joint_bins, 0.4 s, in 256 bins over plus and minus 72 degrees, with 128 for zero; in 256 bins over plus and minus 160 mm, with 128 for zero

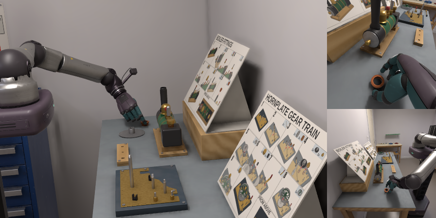R joints -91 92 -63 59 26 69 148, 450 434 24, 51 6 -86, 12 -99 1, 31, tips 15 16 124, 15 79 125, 6 44 74, -10 40 66, -21 40 60. Torso joints 814. Base. Camera 416 -1392 584, 6 96 -27, 99 -8 -6

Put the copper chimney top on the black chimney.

128 128 128 127 128 128 128 68 128 132 128 128 124 128 128 128 128 128 128 128 128 128 128 128 128 128 128
